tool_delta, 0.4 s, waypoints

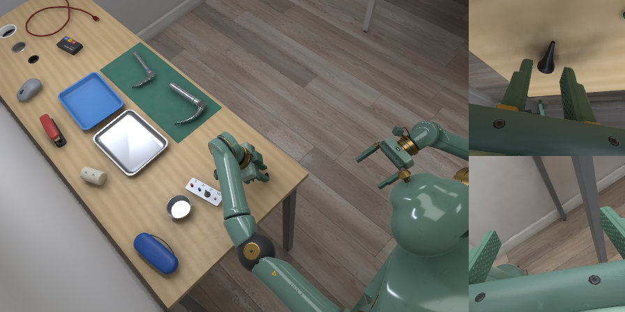R 316 1118 563, -84 35 -42, -38 17 91, 110. L -27 1044 539, 48 88 6, -13 0 99, 32. Camera 1874, -10 86 50, 99 11 0

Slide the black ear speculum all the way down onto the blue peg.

R500500500 L507500512500501500500
